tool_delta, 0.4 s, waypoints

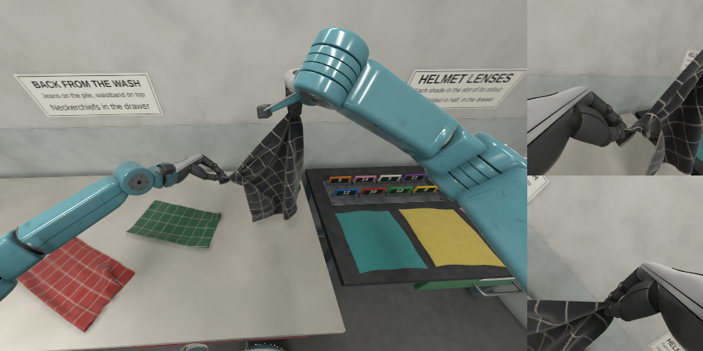R 73 182 432, 10 88 47, -10 -46 88, 0, tips 14 42 125, 22 51 126, 3 46 124. L -134 386 420, 78 63 4, -4 11 -99, 0, tips 15 -44 124, 22 -51 125, 6 -51 126. Base. Head 0 42. Camera 1500, 0 67 74, 100 0 0

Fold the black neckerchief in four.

R518503487496492499500t505532485i497479490m502493496 L497508556498528490500t504473486i497519491m499510494 E500501
